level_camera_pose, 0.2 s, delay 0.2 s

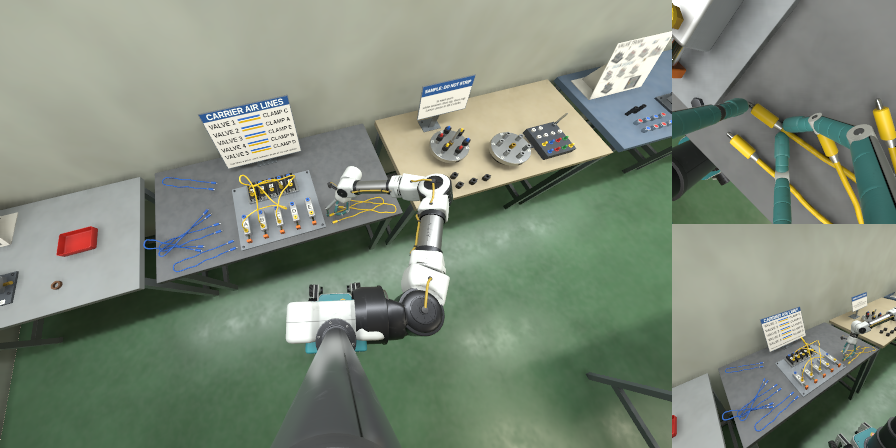R -5 1129 503, -23 96 -13, 84 27 46, 29, tips 0 -47 200, 5 2 200, -10 3 199. Base. Head -2 69. Camera 1142, 0 93 36, 100 0 0
R499782376477596487584527546029t500500500i500500500m500500500 B500500500 E500500

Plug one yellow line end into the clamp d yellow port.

R499780376477596487584527546026t500500499i486502495m511498497
